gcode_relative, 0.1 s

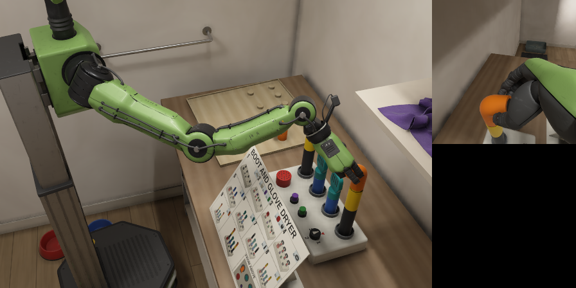R 633 -628 342, 56 -4 -82, -16 -98 -7, 29, tips 15 24 124, 23 68 125, 7 69 125, -10 43 56. Base. Camera -41 -1230 1187, 31 68 -67, 90 -43 -2

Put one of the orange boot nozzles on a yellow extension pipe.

G91 G1 X-0.3 Y0.8 Z-4.5 A0.0 B0.0 C0.0 S14.4
